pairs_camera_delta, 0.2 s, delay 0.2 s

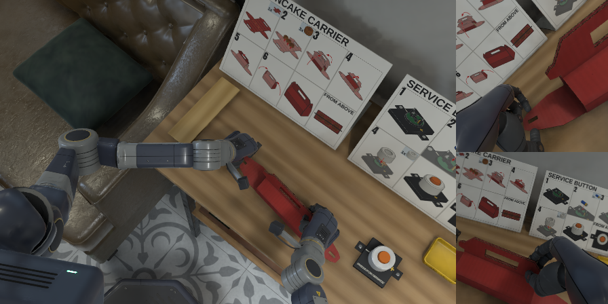R 197 161 1233, -15 -3 99, 74 -66 9, 0, tips 15 43 122, 22 57 124, 4 55 124, -10 43 56, -22 42 51. L 43 26 1372, -1 38 93, -75 61 -26, 20, tips 16 -22 107, 17 -69 108, 6 -44 64, -10 -41 57, -21 -41 52. Base. Camera 1291, 1 -37 -93

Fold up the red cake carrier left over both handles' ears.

R: position x=+0 y=+1 z=+1 rotation rx=+0.8 ry=+1.4 rz=-0.2 thumb thumb_x=+1 thumb_y=+20 thumb_z=-9 index index_x=-1 index_y=-11 index_z=-4 middle middle_x=+1 middle_y=-12 middle_z=-6 ring ring_x=-1 ring_y=-1 ring_z=+0 little little_x=+1 little_y=+0 little_z=+0 | L: position x=+13 y=-1 z=-42 rotation rx=-2.3 ry=+1.9 rz=-0.9 grip=-15 thumb thumb_x=+0 thumb_y=-4 thumb_z=-2 index index_x=+1 index_y=+7 index_z=-2 middle middle_x=+0 middle_y=+0 middle_z=-1 ring ring_x=+0 ring_y=-2 ring_z=-2 little little_x=+0 little_y=+0 little_z=-1 | base forward=+0 left=+0 turn_left=+0.0
